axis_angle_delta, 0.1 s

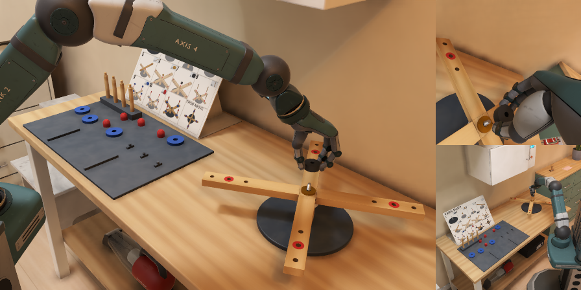R 250 -653 164, 0 0 -100, 26 -97 0, 25, tips 16 25 124, 24 65 125, 6 66 125. Base. Camera -559 -531 655, 87 9 -49, 11 -99 1

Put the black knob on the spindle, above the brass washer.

position: -0.1 0.0 0.0; rotation: -0.96 -0.05 -0.27 0.3; gripper: 1.0; thumb: 0.2 1.7 -0.4; index: -0.1 -0.9 -0.2; middle: 0.0 -0.8 -0.3
base: 0.0 0.0 0.0
